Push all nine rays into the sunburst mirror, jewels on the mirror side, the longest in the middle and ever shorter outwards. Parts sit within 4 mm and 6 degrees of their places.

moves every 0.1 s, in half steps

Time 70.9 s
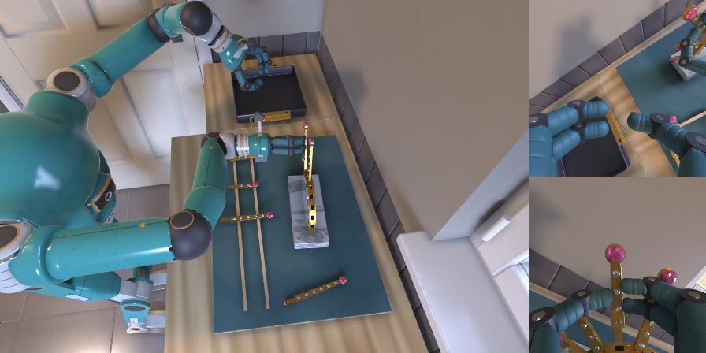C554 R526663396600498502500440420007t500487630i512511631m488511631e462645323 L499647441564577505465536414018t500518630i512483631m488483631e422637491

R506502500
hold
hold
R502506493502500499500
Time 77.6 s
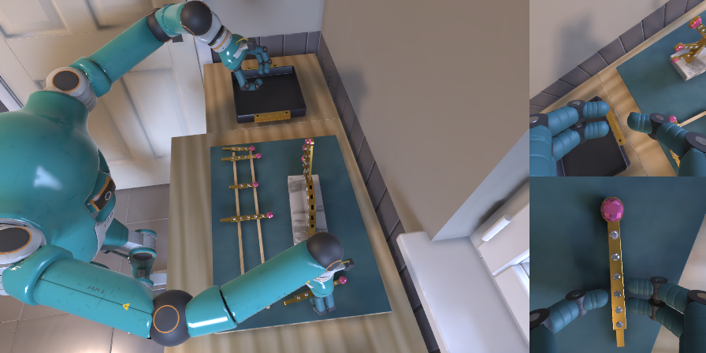C554 R528708314501600498535497406018t500481630i512517631m488517631e458657288 L499647441564577505465536414018t500518630i512483631m488483631e422636491

hold
Rt500506500i500495500m500496500
R500500500m500495500
Rt500506500i500495500m500495500
Rt500504500i500495500m500495500
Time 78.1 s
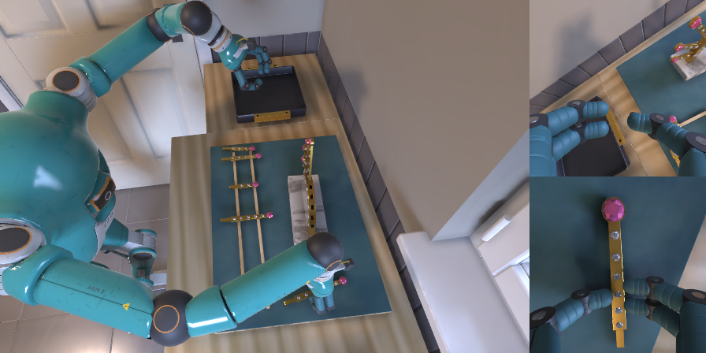C554 R528708314501600498535497406009t500486630i512513631m488513631e458657288 L499647441564577505465536414018t500518630i512483631m488483631e422636491

Rt500500499i500499499m500499499
Rt500502497i500497498m500497498
hold
R500494500t500503498i500497499m500497499
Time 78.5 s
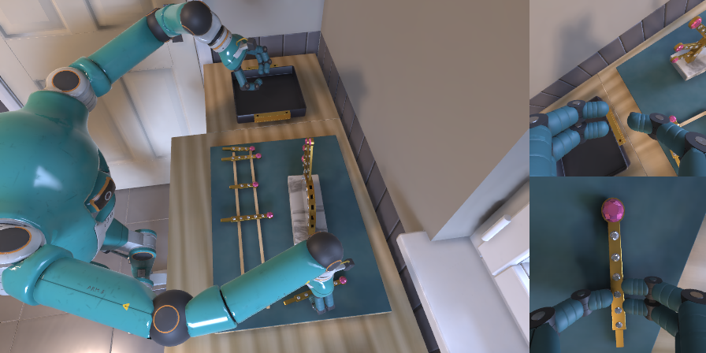C554 R528708314501600498535497406008t500486629i512512630m488512630e458657288 L499647441564577505465536414018t500518630i512483631m488483631e422636491

R500486500
R500474500t500504498i500497499m500496499e504482499
R500468500m500496498e504476499
R500478500
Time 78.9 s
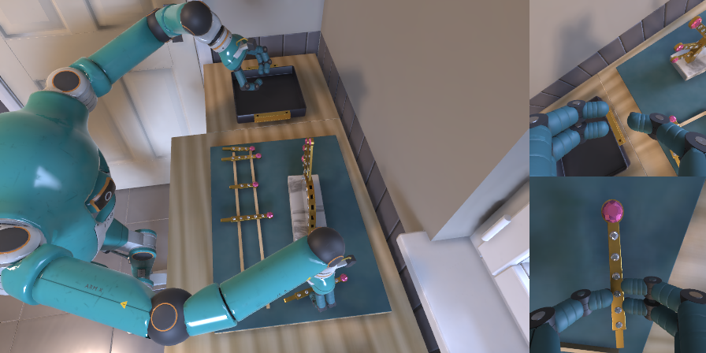C554 R528702314501600498535497406008t500486629i512511631m488512631e458654288 L499647441564577505465536414018t500518630i512483631m488483631e422636491

R500492500t500506497i500496498m500495498
hold
Rt500507496i500495497m500494497
R500496500500498500500
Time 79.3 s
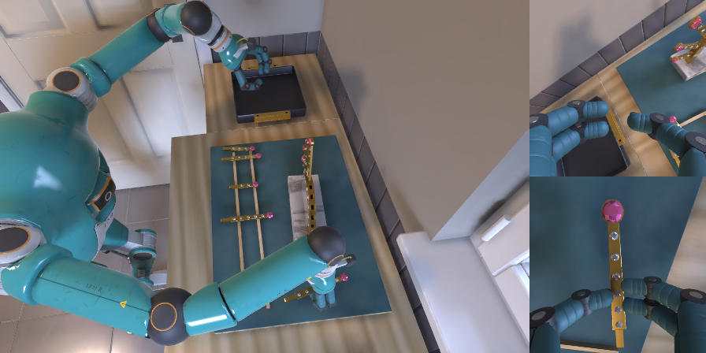C554 R528702314501600498535497406008t500487630i512511631m488512631e458653288 L499647441564577505465536414018t500518630i512483631m488483631e422636491

R498480505499486498500t500508496i500493497m500493497
R496464508499468492500
R495458515497444486500
R492458518494426483500
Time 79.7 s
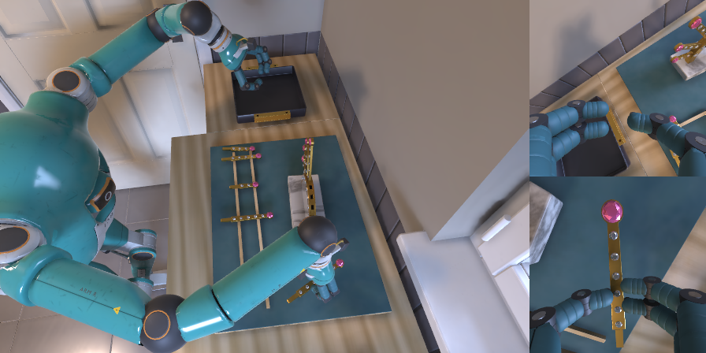C554 R527694317510599497563492422007t500487630i512511631m488511631e457651284 L499647441564577505465536414018t500518630i512483631m488483631e422636491

R491462522489418481500
R491466522486418479500
R490468525484418480500e487484471
R491468527481418482500e490482478
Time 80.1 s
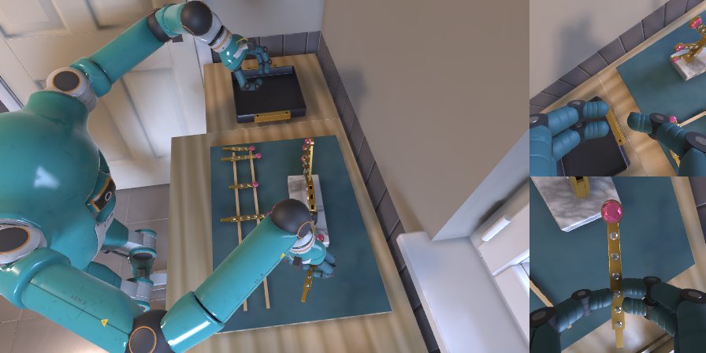C554 R526687321525597497591475468007t500486630i512511631m488511631e454648277 L499647441564577505465536414018t500518630i512483631m488483631e422637491

R491470527476420481500e491484482
R491470529474422480500e493484486
R491472527470422481500e493484488
R491472529467424480500e495484491
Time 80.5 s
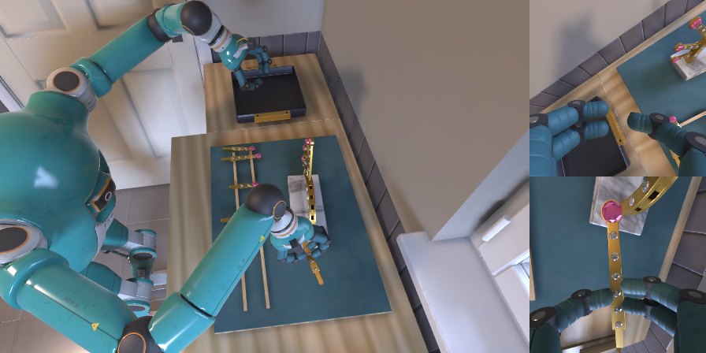C554 R524680328543590498584461539007t500486630i512511631m488511631e452645274 L499647441564577505465536414018t500518630i512483631m488483631e422637491

R491476529463426479500e495484493
R491474529461428480500
R491476529457430481500
R491476529455430480500
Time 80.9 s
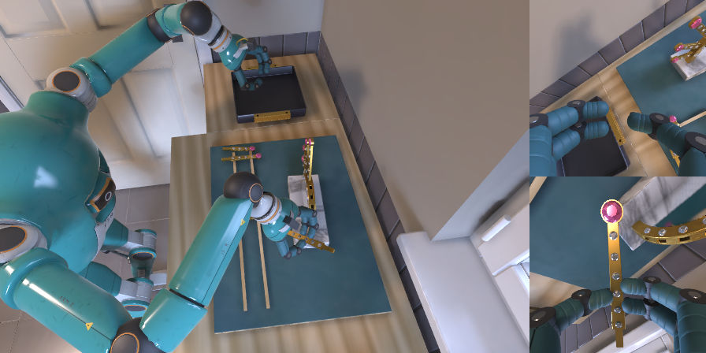C554 R522674335557582498542472586007t500486630i512511631m488511631e452641273 L499647441564577505465536414018t500518630i512483631m488483631e422637491

R491476529450432480500
R491478529448434479500
R492476531446438479500
R492478531444440480500e501474508
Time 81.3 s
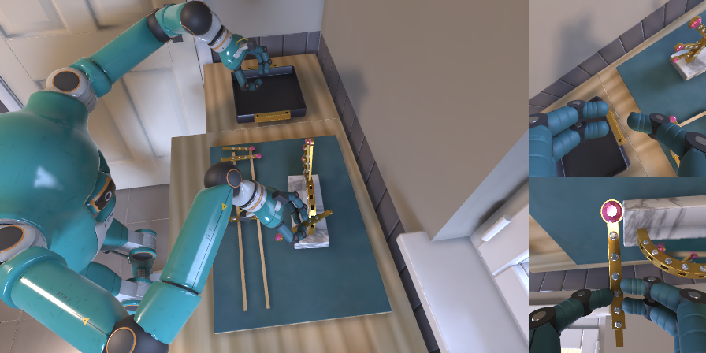C554 R521669341571571499493509599007t500486630i512511631m488511631e451638273 L499647441564577505465536414018t500518630i512483631m488483631e422637491

R492478531439442479500e501474508
R493480528437446478500e502474512
R496480529435448479500
R496480529435450479500
